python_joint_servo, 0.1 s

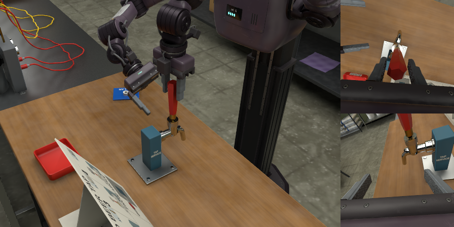R joints 38 53 -46 103 -60 24 -127, 447 -63 140, -4 88 -47, 96 -10 -27, 110. L joints 134 8 -131 93 -54 42 -9, 501 40 247, 0 0 -100, 3 100 0, 44. Torso joints 743. Base. Camera 1106 616 812, -57 -55 -61, -70 71 0
right.servo_j([0.663, 0.920, -0.806, 1.799, -1.040, 0.411, -2.211])
right.gripper.move(0.110)
left.servo_j([2.344, 0.133, -2.279, 1.624, -0.947, 0.735, -0.155])
left.gripper.move(0.044)
torso.move(0.743)
base.move(0.000, 0.000, 0.000)

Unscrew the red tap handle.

right.servo_j([0.663, 0.920, -0.807, 1.798, -1.040, 0.411, -2.211])
left.servo_j([2.344, 0.129, -2.278, 1.623, -0.950, 0.732, -0.626])
